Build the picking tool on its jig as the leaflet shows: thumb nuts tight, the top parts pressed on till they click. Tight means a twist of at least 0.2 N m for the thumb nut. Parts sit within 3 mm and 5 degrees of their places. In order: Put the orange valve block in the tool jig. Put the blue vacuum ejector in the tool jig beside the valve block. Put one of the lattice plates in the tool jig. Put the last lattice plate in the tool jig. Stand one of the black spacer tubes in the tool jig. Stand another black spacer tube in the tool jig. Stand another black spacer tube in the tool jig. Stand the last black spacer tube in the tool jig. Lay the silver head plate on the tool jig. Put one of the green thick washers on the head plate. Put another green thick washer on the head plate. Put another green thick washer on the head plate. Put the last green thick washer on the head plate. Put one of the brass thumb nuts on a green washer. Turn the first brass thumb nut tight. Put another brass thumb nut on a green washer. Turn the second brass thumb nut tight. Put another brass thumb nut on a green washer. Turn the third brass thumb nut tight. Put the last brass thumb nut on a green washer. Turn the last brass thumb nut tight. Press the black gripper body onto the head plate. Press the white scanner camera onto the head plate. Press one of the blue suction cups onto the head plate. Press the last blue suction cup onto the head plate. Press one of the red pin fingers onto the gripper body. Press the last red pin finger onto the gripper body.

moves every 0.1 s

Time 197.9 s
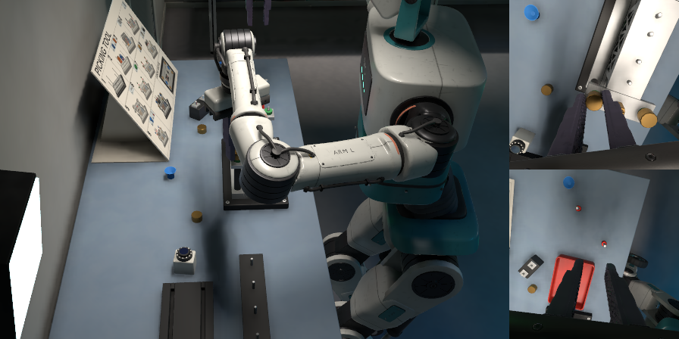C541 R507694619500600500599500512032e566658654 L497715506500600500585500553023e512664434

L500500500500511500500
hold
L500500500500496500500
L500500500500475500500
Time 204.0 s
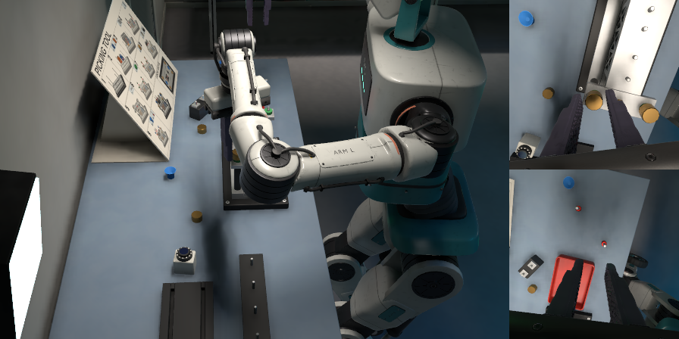C541 R507694619500600500599500512032e566658654 L497715505500600500589500546034e512664434

L500500500500453500500
L500500500500444500500e501493500
L500500500500442500500
L500500500500442500500
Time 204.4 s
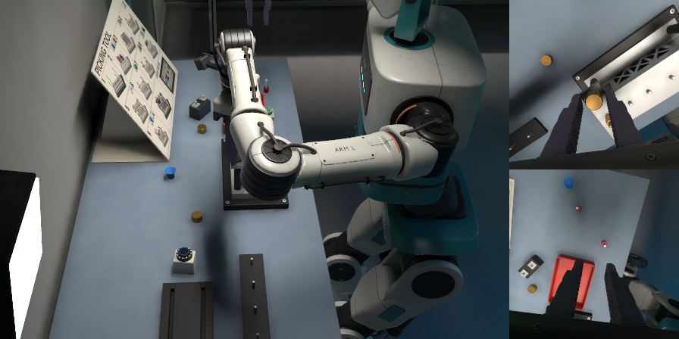C541 R507694619500600500599500513032e566658654 L497715506500600500529500596034e512661433

L500500500500442500500e502493498
L500500500500442500500
L500500500500442500500
L500500500500442500500e502492499
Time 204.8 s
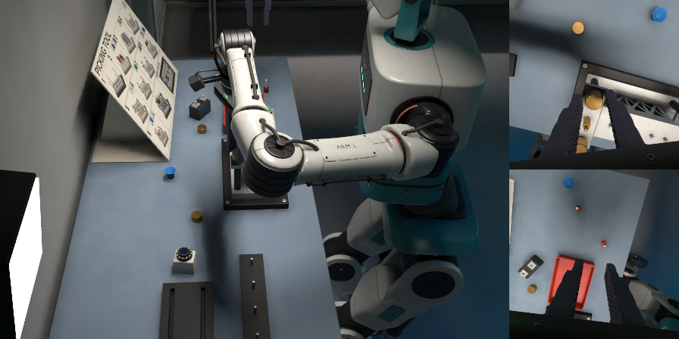C541 R507694619500600500599500512032e566658654 L497715505500600500443500582034e513659433

L500500500500442500500
L500500500500442500500
L500500500500442500500e502492500
L500500500500442500500
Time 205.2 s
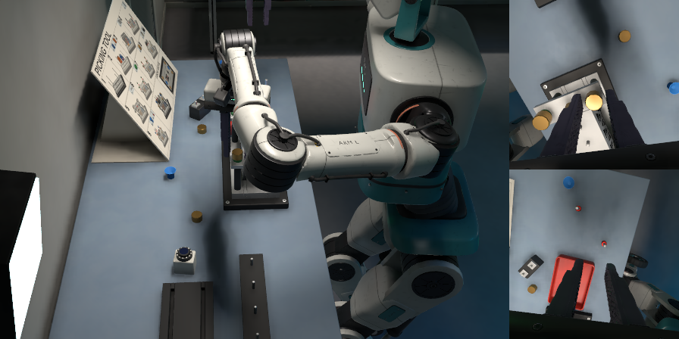C541 R507694619500600500599500512032e566658654 L497715505500600500400500507034e514656432

L500500501500442500500
L500500500500442499500e502491501
L500500500500442499500
L500500500500442500500
